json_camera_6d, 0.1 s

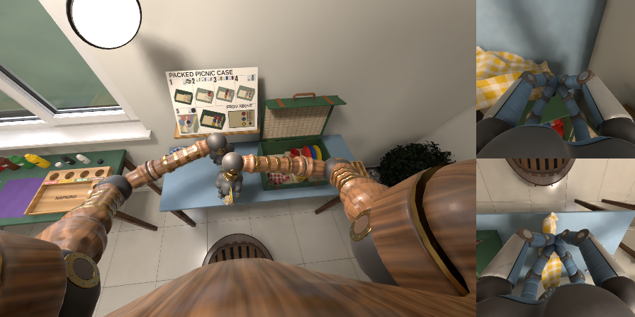R -56 171 826, -13 55 83, -77 -58 26, 3, tips 0 -13 174, 9 -2 172, -4 10 172, -12 0 173. L -79 -4 937, 3 23 97, -78 -60 17, 3, tips 0 12 174, 8 1 172, 1 -10 172, -13 1 174. Base. Camera 1005, 0 -54 -84
{"right": {"position": [-0.056, 0.171, 0.826], "rotation": [-0.619, 0.607, -0.498, -0.775, -0.576, 0.260], "gripper": 0.003, "thumb": [0.000, -0.013, 0.174], "index": [0.009, -0.002, 0.172], "middle": [-0.004, 0.010, 0.172], "ring": [-0.012, 0.000, 0.173]}, "left": {"position": [-0.079, -0.004, 0.937], "rotation": [-0.624, 0.765, -0.158, -0.781, -0.603, 0.165], "gripper": 0.003, "thumb": [0.000, 0.012, 0.174], "index": [0.008, 0.001, 0.172], "middle": [0.001, -0.010, 0.172], "ring": [-0.013, 0.001, 0.174]}, "base": [0.000, 0.000, 0.000]}

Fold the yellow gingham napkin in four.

{"right": {"position": [-0.037, 0.177, 0.838], "rotation": [-0.621, 0.613, -0.488, -0.776, -0.572, 0.268], "gripper": 0.000, "thumb": [0.000, 0.008, 0.159], "index": [-0.019, 0.000, 0.150], "middle": [0.000, -0.018, 0.150], "ring": [0.019, 0.000, 0.150]}, "left": {"position": [-0.060, 0.002, 0.949], "rotation": [-0.624, 0.764, -0.161, -0.780, -0.602, 0.169], "gripper": 0.000, "thumb": [0.000, -0.008, 0.160], "index": [-0.019, 0.000, 0.150], "middle": [0.000, 0.018, 0.150], "ring": [0.019, 0.000, 0.150]}, "base": [0.000, 0.000, 0.000]}
